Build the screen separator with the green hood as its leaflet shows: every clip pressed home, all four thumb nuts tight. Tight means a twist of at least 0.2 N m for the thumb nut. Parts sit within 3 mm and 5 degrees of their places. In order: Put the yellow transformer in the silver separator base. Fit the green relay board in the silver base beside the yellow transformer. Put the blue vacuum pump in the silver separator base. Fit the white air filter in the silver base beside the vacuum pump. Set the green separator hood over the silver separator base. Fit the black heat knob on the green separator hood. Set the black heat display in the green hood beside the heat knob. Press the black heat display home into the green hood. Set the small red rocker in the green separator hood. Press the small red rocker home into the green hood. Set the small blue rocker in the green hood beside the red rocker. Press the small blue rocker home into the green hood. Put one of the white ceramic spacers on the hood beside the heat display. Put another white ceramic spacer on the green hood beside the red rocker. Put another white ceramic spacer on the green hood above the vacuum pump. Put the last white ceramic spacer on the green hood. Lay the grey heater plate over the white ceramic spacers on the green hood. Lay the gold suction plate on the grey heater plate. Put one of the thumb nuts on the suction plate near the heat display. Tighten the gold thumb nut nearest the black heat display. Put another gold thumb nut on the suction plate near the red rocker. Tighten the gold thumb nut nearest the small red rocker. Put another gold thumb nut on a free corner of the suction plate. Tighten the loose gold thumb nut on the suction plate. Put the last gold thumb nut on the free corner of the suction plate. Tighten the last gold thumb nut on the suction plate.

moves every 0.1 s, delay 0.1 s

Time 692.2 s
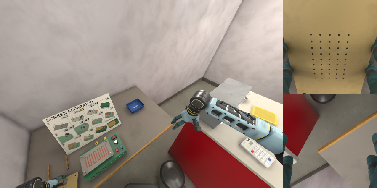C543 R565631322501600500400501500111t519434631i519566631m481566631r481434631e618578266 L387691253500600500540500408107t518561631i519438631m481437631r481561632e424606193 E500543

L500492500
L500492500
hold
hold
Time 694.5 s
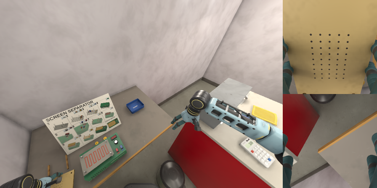C543 R565631322501600500400501500111t519434631i519566631m481566631r481434631e618578266 L388676255500600500540500408107t518561631i519438631m481437631r481561632e424603189 E500543

L505480506500498500500
L505480506500497500500
L505479506500497500500
L505479506500497500500
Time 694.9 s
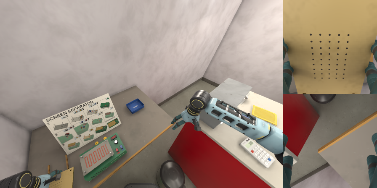C543 R565631322501600500400501500111t519434631i519566631m481566631r481434631e618578266 L389670257500600500543500410107t518561631i519438631m481437631r481561632e423603189 E500543

L506479505500497500500
L508483507500497500500
L511486510500497500500
L514489512500496500500
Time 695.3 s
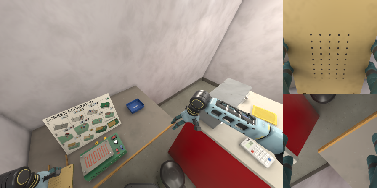C543 R565631322501600500400501500111t519434631i519566631m481566631r481434631e618578266 L391664259500600500546500411107t518561631i519438631m481437631r481561632e423603190 E500543

L515490513500496500500
L515491513500496500500
L516492513500496500500
L516494514
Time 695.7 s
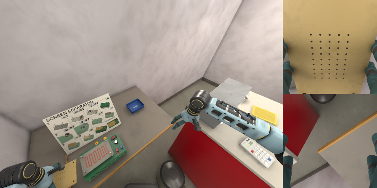C543 R565631322501600500400501500111t519434631i519566631m481566631r481434631e618578266 L395662263500600500549500413107t518561631i519438631m481437631r481561632e423605192 E500543

L518496514501497500500
L518498514
L519499514500498499500
L519499513500498499500
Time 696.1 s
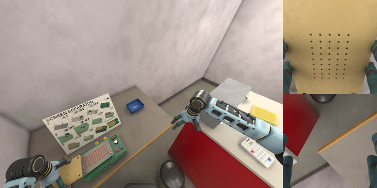C543 R565631322501600500400501500111t519434631i519566631m481566631r481434631e618578266 L400661268499600500552500415107t518561631i519438631m481437631r481561632e424608195 E500543

L519499514
L519499513500498500500
L519499514
L519498514501498500500
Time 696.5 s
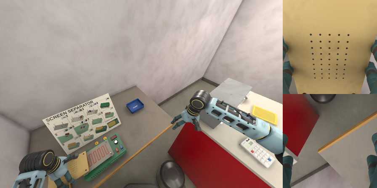C543 R565631322501600500400501500111t519434631i519566631m481566631r481434631e618578266 L407661273500600499554500416107t518561631i519438631m481437631r481561632e424611199 E500543

L520498515501498500500
L520499515
L520499515500498500500
L519499515500498500500
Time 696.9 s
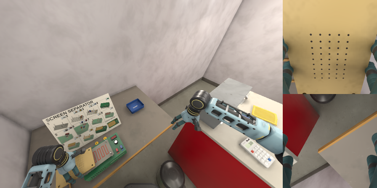C543 R565631322501600500400501500111t519434631i519566631m481566631r481434631e617578266 L413661277499600500556500417107t518561631i519438631m481437631r481561632e425613202 E500543

L518498515500498500500
L518498515500498500500
L518498515501498500500
L518499514501498500500
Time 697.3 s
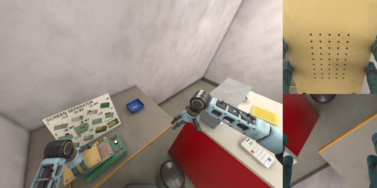C543 R565631322501600500400501500111t519434631i519566631m481566631r481434631e617578266 L419661283499600499558500419107t518561631i519438631m481437631r481561632e427617209 E500543

L519499513500498500500
L518499513500498500500
L517499513500498500500
L515501511
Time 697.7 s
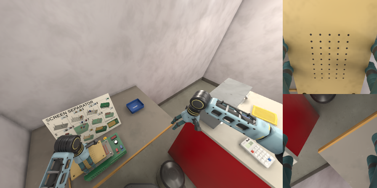C543 R565631322501600500400501500111t519434631i519566631m481566631r481434631e617578266 L425661287499600499560500420107t518561631i519438631m481437631r481561632e428618212 E500543

L514502509
L513503507
L511503506
L508504504
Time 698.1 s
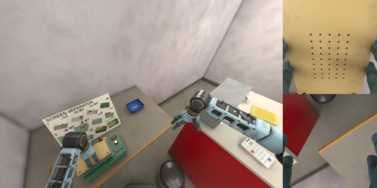C543 R565631322501600500400501500111t519434631i519566631m481566631r481434631e617578266 L430663291499600499561500421107t518561631i519438631m481437631r481561632e430620217 E500543

L504505502r500452500
hold
hold
hold
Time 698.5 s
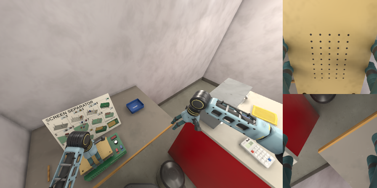C543 R565631322501600500400501500111t519434631i519566631m481566631r481434631e617578266 L431664292499600499561500421107t518561631i519438631m481437631r481561632e431620217 E500543

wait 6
L500499499
L499501499
L499503499
L499503499
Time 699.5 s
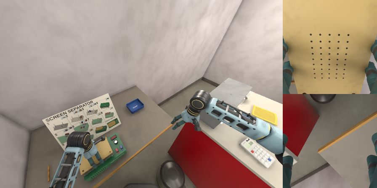C543 R565631322501600500400501500111t519434631i519566631m481566631r481434631e617578266 L431665293499600500561500420107t518561631i519438631m481437631r481561632e431620217 E500543

L499503499
L500503498
L500503498
L500503499
